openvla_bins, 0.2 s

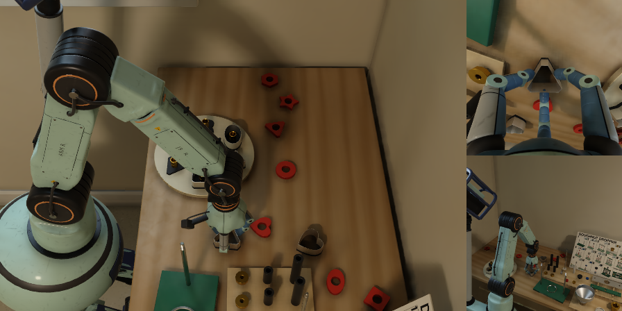R -14 185 1305, 1 60 80, 12 -80 59, 38, tips 0 -26 146, 23 13 146, -24 14 146. Base. Camera 1987, 0 -60 -80

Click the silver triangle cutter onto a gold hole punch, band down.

128 128 128 128 128 128 39 128 132 126 123 125 125 133 125 125 128 128 128
